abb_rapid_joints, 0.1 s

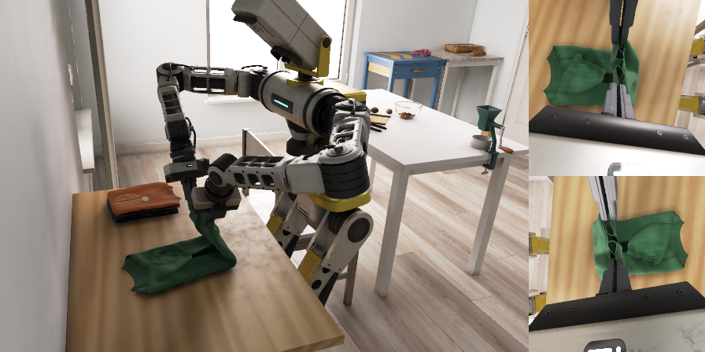R joints 94 33 -109 113 -86 44 -22, 375 3 137, -1 50 -87, 99 12 6, 4. L joints 90 54 -106 120 -83 49 -37, 369 98 138, 0 -50 -86, -99 9 -6, 4. Torso joints 372. Base. Camera 728 1042 710, -44 -80 -41, -88 47 3
T_ROB_R: MoveAbsJ [93.6,32.7,-109.5,112.7,-86.0,43.6,-21.9], vmax, fine, tool0;
T_ROB_R: g_MoveTo 3.5;
T_ROB_L: MoveAbsJ [90.2,54.0,-106.3,119.8,-83.1,48.6,-36.6], vmax, fine, tool0;
T_ROB_L: g_MoveTo 3.5;
Set_torso [371.5];
Set_base [0.0,0.0,0.0];

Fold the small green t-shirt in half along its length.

T_ROB_R: MoveAbsJ [92.4,31.8,-108.5,108.6,-83.5,44.2,-24.9], vmax, fine, tool0;
T_ROB_R: g_MoveTo 1.4;
T_ROB_L: MoveAbsJ [89.6,52.4,-105.6,115.9,-81.6,49.3,-37.6], vmax, fine, tool0;
T_ROB_L: g_MoveTo 1.7;
Set_base [0.2,0.0,0.0];
